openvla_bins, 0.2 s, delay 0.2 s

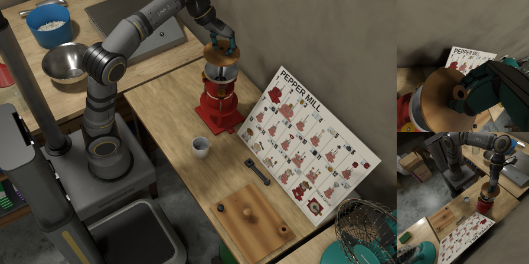R 74 -254 1229, 0 58 81, 92 32 -23, 23, tips 12 21 104, 16 56 105, 3 56 105. Base. Camera 1183, 0 -58 -81

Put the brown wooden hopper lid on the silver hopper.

126 131 134 121 144 117 27 128 128 128 128 128 128 128 128 128 128 128 128
